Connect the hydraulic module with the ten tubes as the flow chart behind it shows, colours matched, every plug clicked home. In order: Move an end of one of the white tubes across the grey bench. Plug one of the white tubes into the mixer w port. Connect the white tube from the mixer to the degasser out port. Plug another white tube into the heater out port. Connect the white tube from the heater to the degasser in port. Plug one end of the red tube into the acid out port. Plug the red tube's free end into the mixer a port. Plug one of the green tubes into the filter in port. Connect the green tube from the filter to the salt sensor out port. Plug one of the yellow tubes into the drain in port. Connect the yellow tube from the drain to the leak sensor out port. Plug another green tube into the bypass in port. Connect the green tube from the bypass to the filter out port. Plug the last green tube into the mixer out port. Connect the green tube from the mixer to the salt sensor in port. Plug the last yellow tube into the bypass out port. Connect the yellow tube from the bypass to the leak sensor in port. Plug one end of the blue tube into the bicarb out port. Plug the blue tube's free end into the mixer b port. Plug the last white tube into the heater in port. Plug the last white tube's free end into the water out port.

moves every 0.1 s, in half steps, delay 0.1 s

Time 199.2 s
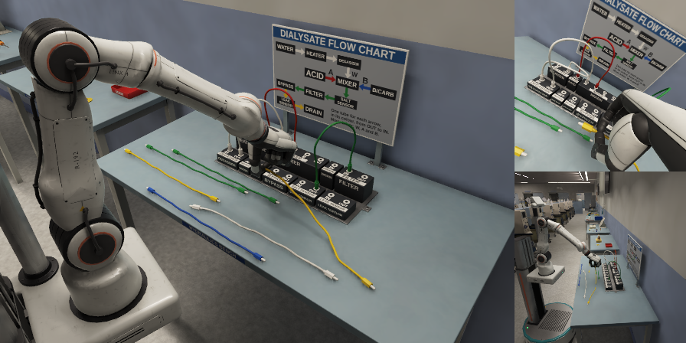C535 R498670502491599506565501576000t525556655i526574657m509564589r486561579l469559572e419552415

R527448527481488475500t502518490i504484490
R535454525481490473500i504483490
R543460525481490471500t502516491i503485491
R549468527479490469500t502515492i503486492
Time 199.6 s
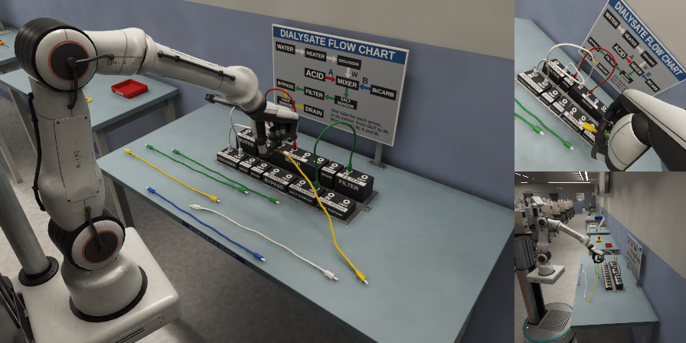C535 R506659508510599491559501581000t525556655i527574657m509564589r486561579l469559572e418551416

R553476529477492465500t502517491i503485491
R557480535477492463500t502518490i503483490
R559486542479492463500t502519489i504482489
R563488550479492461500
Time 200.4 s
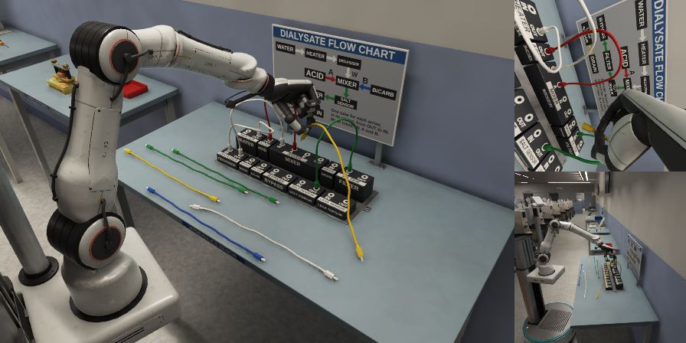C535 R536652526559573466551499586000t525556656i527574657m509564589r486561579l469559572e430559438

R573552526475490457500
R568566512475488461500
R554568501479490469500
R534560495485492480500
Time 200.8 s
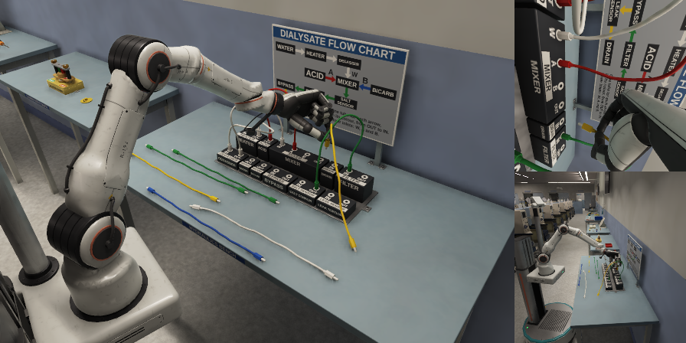C535 R552662531578547459546502589000t525556655i527574657m509564589r486561579l469559572e439570453

R518544494490494488500
R506526492
R502514494498498498500t502518490i504484490
Rt501514492i503487492m500500499l500501499
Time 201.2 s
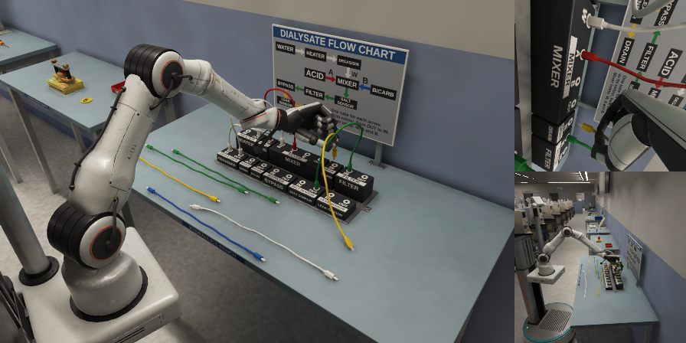C535 R556670531583538459543503590000t525556655i527574657m509564589r486561579l469559572e444577459

Rt500510495i502491495r499501499
hold
hold
Rm500500501
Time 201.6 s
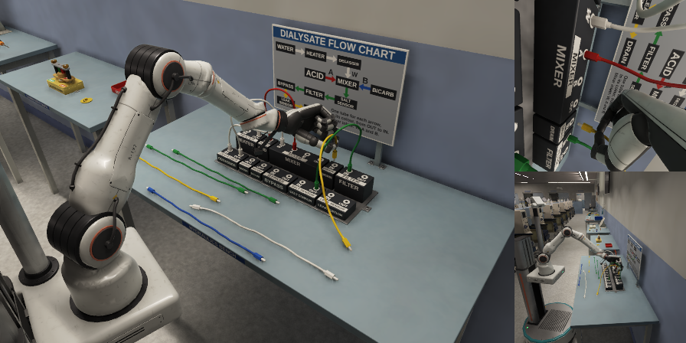C535 R556670531583538459543504590000t525556656i527574657m509564588r485561579l468560572e444577459

R500498496
R500496494
Rl501499501
hold
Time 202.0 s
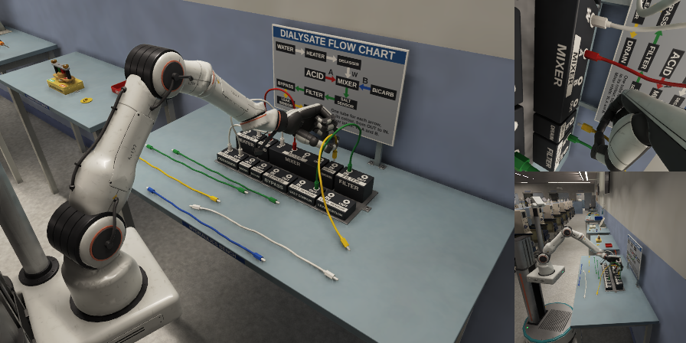C535 R556670531583538459543504590000t526556656i527574657m509564589r485561579l468560572e444577459

hold
hold
hold
hold
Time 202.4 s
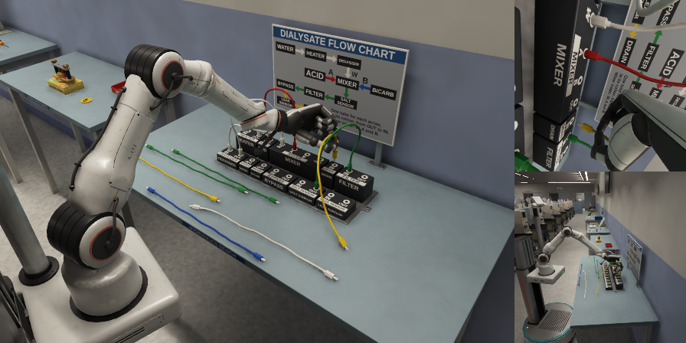C535 R556670531583538459543504590000t526556656i527574657m509564589r485561579l469559572e444577459

hold
hold
hold
R500506496500500496500
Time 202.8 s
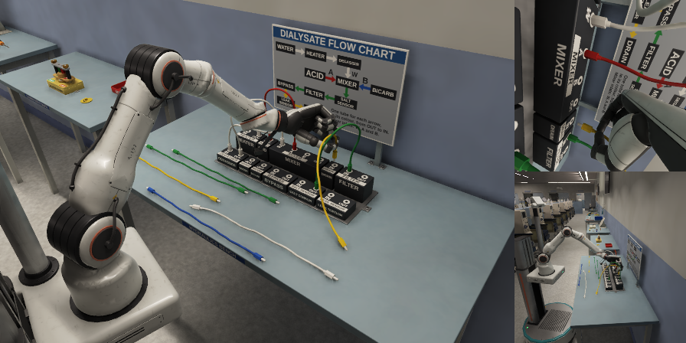C535 R556670531583538459543504590000t526556656i527574657m509564589r485561579l469559572e444577459

R502512498500500494500
R500516498500500494500t500511494
R500514498t500513493i502488493
R498516496t500510495i501491495
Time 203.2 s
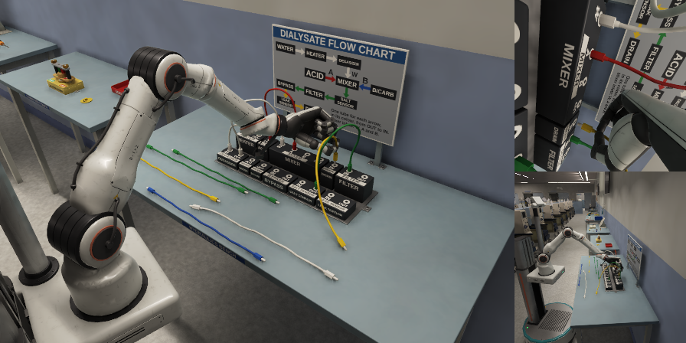C535 R556673531584535459543502590000t526556656i527574657m509564589r485561579l469559572e445579460

R500514498
R500506498i502491495
hold
Rt500512494i502489494
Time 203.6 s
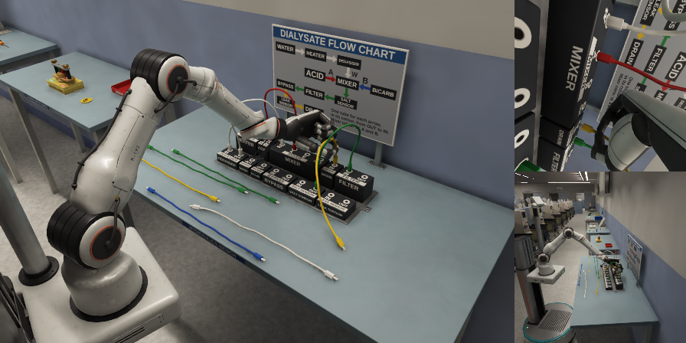C535 R557675531584535459543502590000t525556656i527574657m509564589r485561579l469559572e445580462

Rt501514493i503488493
R500502496t501517491i503485491
R500506496t501518489i502483489
R498516496t499521488i499482488
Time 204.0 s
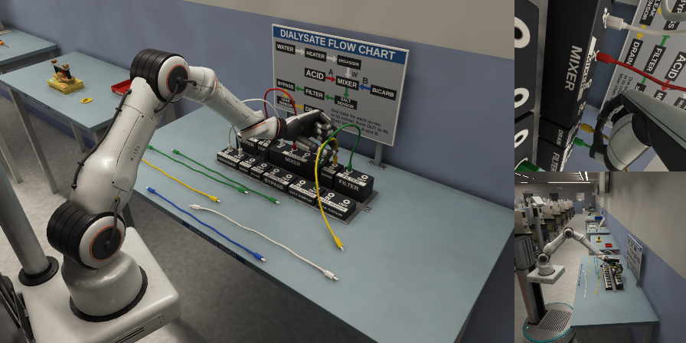C535 R557675531584535459543502590000t527556656i530574658m509564589r485561579l469559572e445580462

R498518496t501520488
R498520496
R500520494
R498524494498500502500
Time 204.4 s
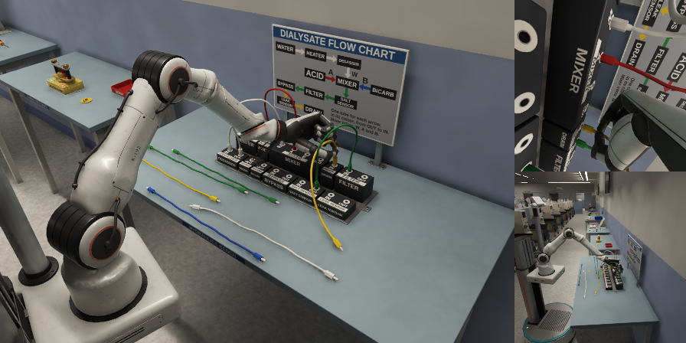C535 R557677531584535459543501590000t525556655i527574657m509564589r485561579l469559572e446581462

R498528492
R498532492
R500536492
R500536494
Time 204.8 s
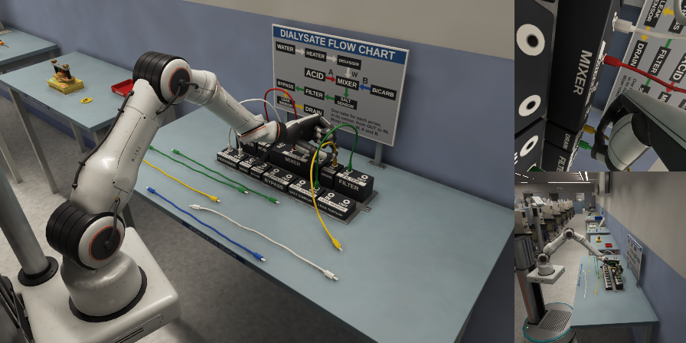C535 R557679531584535459543502590000t525556655i527574657m509564589r485561579l469559572e446582463

R498534494
hold
hold
R498510494
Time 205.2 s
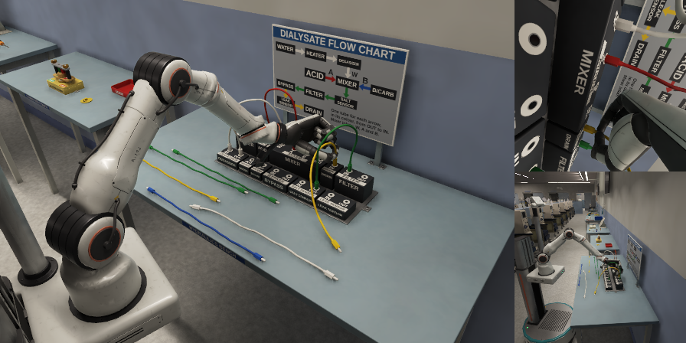C535 R557679531584535459543501590000t525556655i527574657m509564589r485561579l469559572e447583463

R498490494
R500490494
hold
Rt502518490i504484490
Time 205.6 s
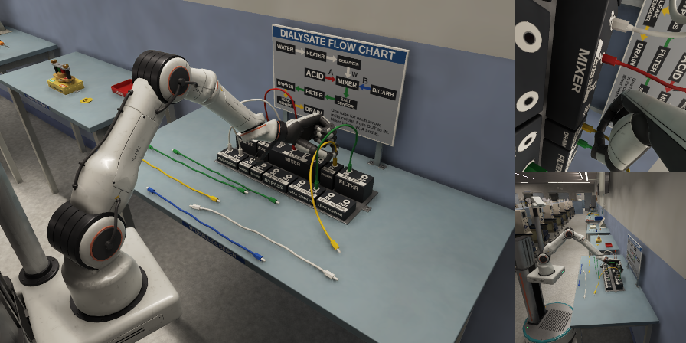C535 R557678531584536459543503590000t525556655i527574657m509564589r485561579l469559572e446581462

Rt501514493i503487493m500500499l500500499
Rt500511494i502490494
Rt500506495i501495496m500499503r500499502l501499502
Rt497497498i496505498m500499508r501497509l502497508
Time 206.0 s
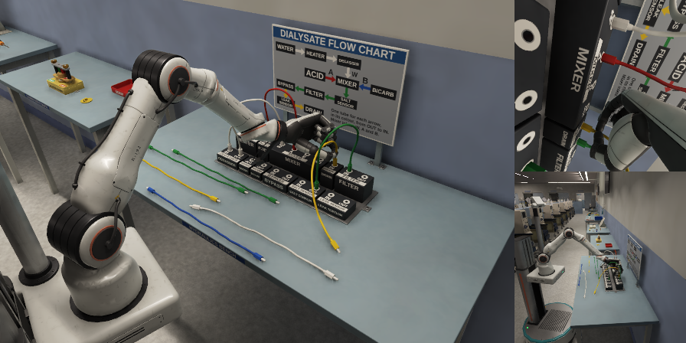C535 R557677531584535459543503590000t526556656i528574657m509564588r485561579l468559571e446581462

Rt499490499i498513499m499498514l502496512
Rt499489500i498514500m499499512r500497511
Rm500500508r500499507
Ri499503501r500499504l500500502
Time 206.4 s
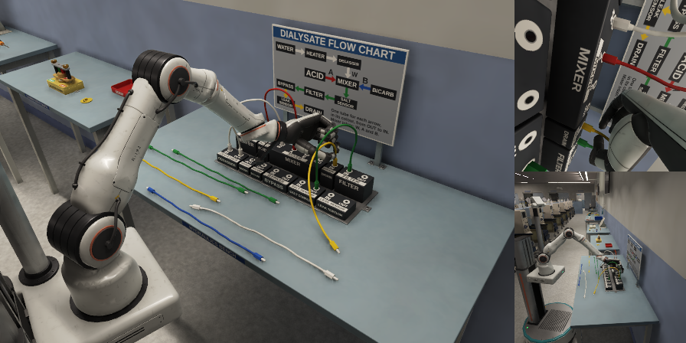C535 R557677530584535459543503590007t525546655i525588656m509562603r486557591l470555583e446581462

Rt499500500m500500502r500500502
Rt500501500i500499500
hold
hold
